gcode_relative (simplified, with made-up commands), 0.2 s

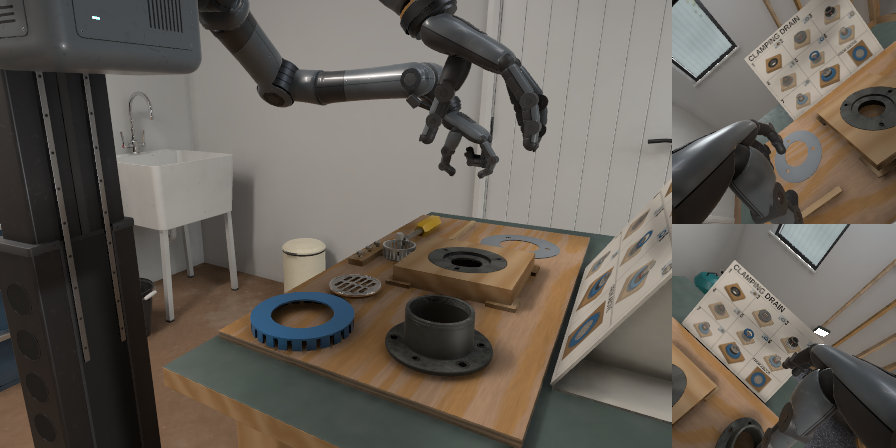R 606 37 272, 0 0 -100, 100 0 0, 96, tips 17 -13 122, 29 106 123, 6 107 125, -18 107 121. L 529 462 152, -1 -1 -100, -99 13 0, 32, tips 17 -13 112, 27 -79 111, 6 -44 75, -13 -40 67. Base. Camera 690 -535 319, -41 87 -27, 91 42 0

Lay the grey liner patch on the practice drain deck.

T2 G91 G1 X34.0 Y5.4 Z-43.5 A-0.3 B-0.1 C-2.0 S27.0
T2 M100 (thumb) 0.1 2.1 -4.6
T2 M100 (index) 0.0 -0.5 -3.4
T2 M100 (middle) 0.0 0.0 -0.9
T2 M100 (ring) -0.1 0.0 -0.9
